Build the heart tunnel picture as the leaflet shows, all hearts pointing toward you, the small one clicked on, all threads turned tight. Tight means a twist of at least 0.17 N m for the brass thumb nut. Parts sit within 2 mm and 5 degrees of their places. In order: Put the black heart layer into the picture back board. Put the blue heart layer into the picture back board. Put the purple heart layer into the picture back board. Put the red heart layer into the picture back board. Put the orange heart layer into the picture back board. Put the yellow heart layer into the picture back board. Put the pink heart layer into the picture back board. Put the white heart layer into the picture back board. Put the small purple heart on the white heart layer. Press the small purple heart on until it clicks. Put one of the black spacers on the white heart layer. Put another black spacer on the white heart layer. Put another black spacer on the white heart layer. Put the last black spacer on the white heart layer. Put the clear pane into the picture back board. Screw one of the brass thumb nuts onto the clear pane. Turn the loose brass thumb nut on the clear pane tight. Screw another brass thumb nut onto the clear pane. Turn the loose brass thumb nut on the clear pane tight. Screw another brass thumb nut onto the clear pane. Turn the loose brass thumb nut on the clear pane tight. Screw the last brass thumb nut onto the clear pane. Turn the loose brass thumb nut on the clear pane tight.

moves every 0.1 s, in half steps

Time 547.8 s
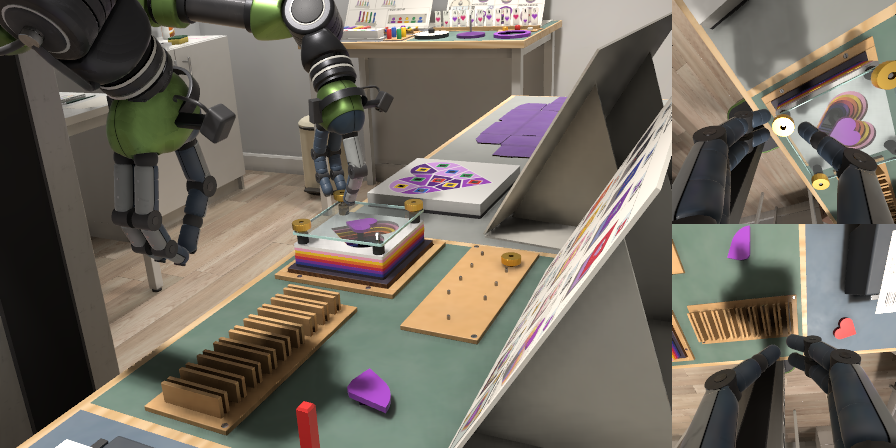C522 R459563404500600500450500413007t500487645i512511646m488511646e378508437 L495586500494600504550506413030t500524645i512477647m488478646e411504539

L502500500506442502500
hold
hold
hold
hold
L498498502t500496500i500505500m500504500
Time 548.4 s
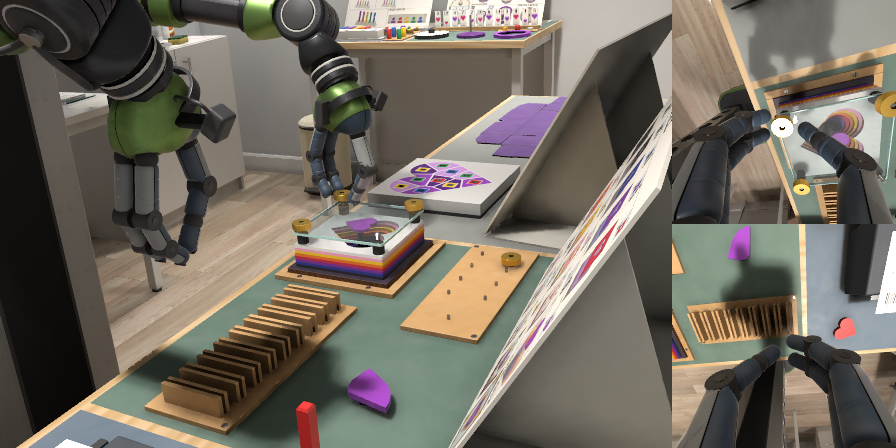C522 R459563404500600500450500413007t500487645i512511646m488511646e378508437 L495586500493600505565508424030t500524645i512477647m488478646e411504541

L498498504500504498500t500488500i500512500m500511500
L498498502496524496500t500496499i500504499m500503499
L496498502495550492500t500498500i500503500m500502500
L496498500493588492500t500495498i500504498m500503499
L496498500494618494500t500488496i500510497m500508498
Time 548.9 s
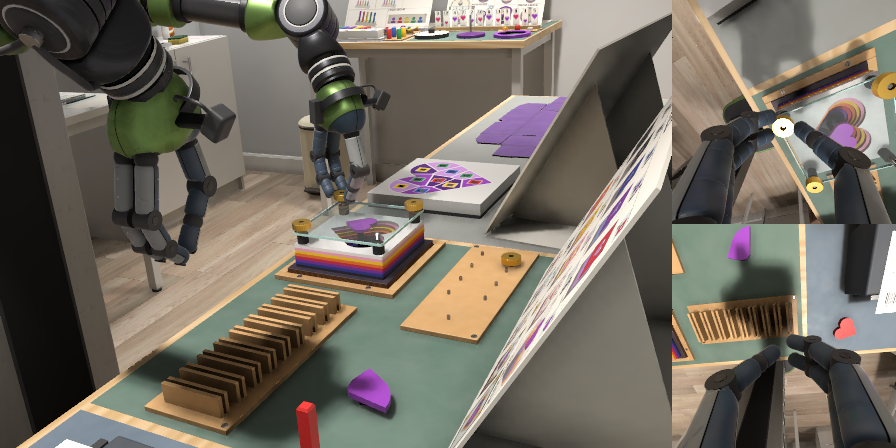C522 R459563404500600500450500413007t500487645i512511646m488511646e378508437 L495586500497600504545505411019t500519646i512484647m488483646e410504539

L496498498494636498500t500482493i500513495m500512496
L496498500496644500500
L494498500498646500500
L494498502498646502500i500513495
L496498504500646502500
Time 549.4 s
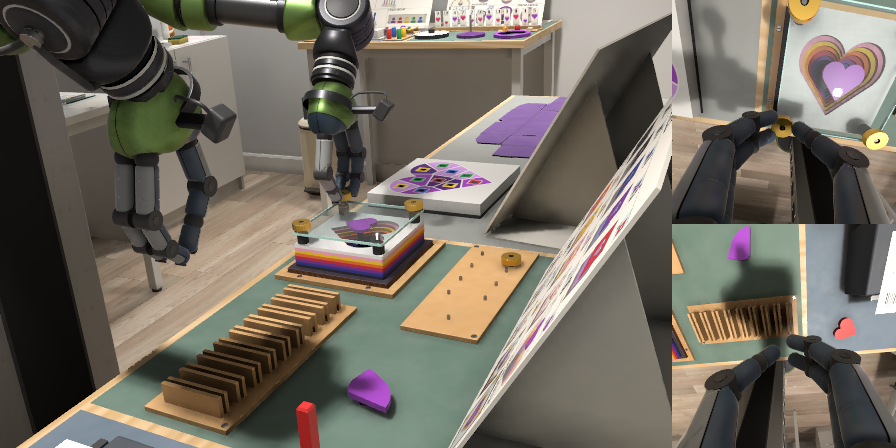C522 R459563404500600500450500413007t500487645i512511646m488511646e378508437 L495586500503600502447503415015t500517645i512485646m488485646e422507534

L496498504502646500500
L494498506503646490500
L494498506501646482500
L493498508501646478500
L495498508503646482500
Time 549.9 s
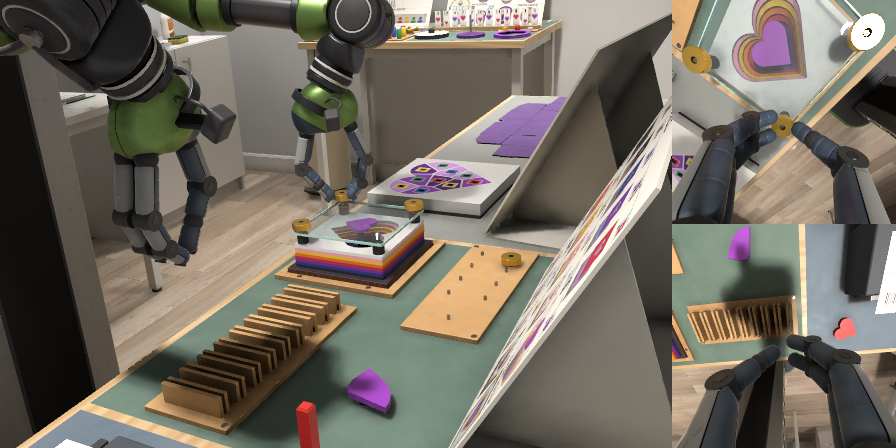C522 R459563404500600500450500413007t500487645i512511646m488511646e378508437 L494586501511599497401512505015t500516645i512484647m488485646e428507534

L498498506509646491500
L500498504514646501500
L502498502517646511500
L504498500521646515500
L504498500517646511500
